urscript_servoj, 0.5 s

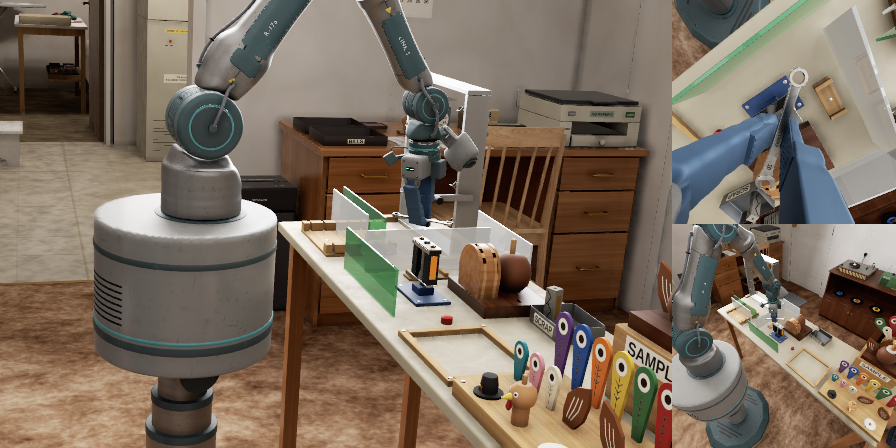R joints 18 28 120 1 27 53, 485 -142 161, 7 -2 -100, 94 33 6, 9. Torso joints 204. Base. Camera -861 -1468 658, 62 74 -26, 78 -63 7
servoj([0.3058, 0.4945, 2.0995, 0.0124, 0.4734, 0.9179])
rq_move(228)
set_torso([0.204])
set_base([0.000, 0.000, 0.0000])

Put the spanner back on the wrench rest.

servoj([0.2120, 0.5974, 1.9511, 0.1097, 0.5343, 0.0875])
rq_move(254)
set_base([0.000, 0.000, 0.0002])
